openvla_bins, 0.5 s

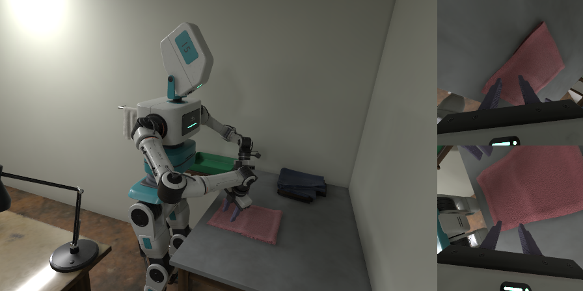R 47 307 1184, -22 73 64, 55 64 -54, 48. L 127 242 1388, -5 100 -8, 52 -4 -85, 47. Base. Camera 751, 6 -94 -32

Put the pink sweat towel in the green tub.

147 138 128 105 89 90 103 144 141 122 163 72 122 99 128 128 128
